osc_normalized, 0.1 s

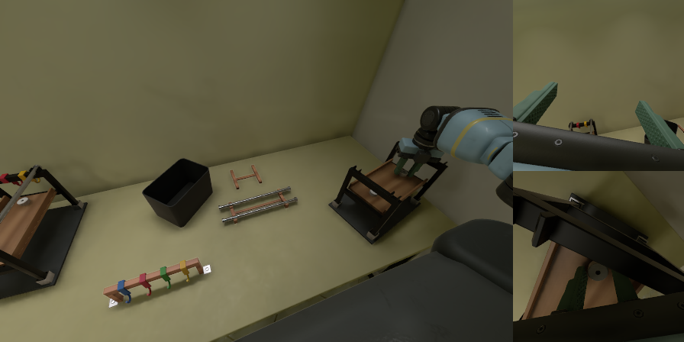R 462 -692 139, -1 0 -100, -59 -81 0, 33. L 405 402 618, 99 -12 -7, -14 -92 -37, 110. Base. Head -20 44. Camera 158 -28 639, 68 -25 -70, -34 -94 0

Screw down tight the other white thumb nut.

[-0.001, 0.001, -0.002, 0.000, 0.001, 0.008, 1.00, 0.000, 0.000, 0.000, 0.000, 0.000, 0.000, -1.00, 0.000, 0.000, 0.000, 0.000, 0.000]
